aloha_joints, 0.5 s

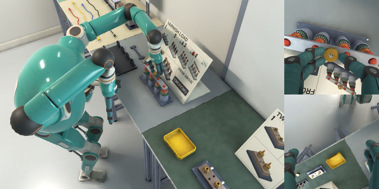R joints 37 136 25 107 -36 103 130, 328 -293 362, 0 0 -100, 0 100 0, 126, tips 0 -75 146, 12 74 147, -12 74 147. L joints 117 58 -72 101 -80 93 -162, 505 104 141, 2 -2 -100, -62 79 -3, 25, tips 0 22 145, 12 -21 147, -12 -20 147. Torso joints 386. Base. Camera 479 -905 1144, -4 65 -76, 100 1 -4
[2.041, 1.009, -1.253, 1.759, -1.392, 1.621, -2.831, 0.20, 0.000, 0.022, 0.145, 0.012, -0.021, 0.147, -0.012, -0.020, 0.147, 0.641, 2.372, 0.429, 1.859, -0.631, 1.798, 2.270, 1.00, 0.000, -0.075, 0.146, 0.012, 0.074, 0.147, -0.012, 0.074, 0.147, 0.386, 0.000, 0.000, 0.000]

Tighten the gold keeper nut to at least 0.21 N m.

[2.115, 1.015, -1.336, 1.766, -1.364, 1.586, -1.879, 0.25, 0.000, 0.025, 0.145, 0.012, -0.024, 0.147, -0.012, -0.023, 0.147, 0.644, 2.373, 0.430, 1.857, -0.631, 1.801, 2.270, 1.00, 0.000, -0.075, 0.146, 0.012, 0.074, 0.147, -0.012, 0.074, 0.147, 0.386, 0.000, 0.000, 0.000]
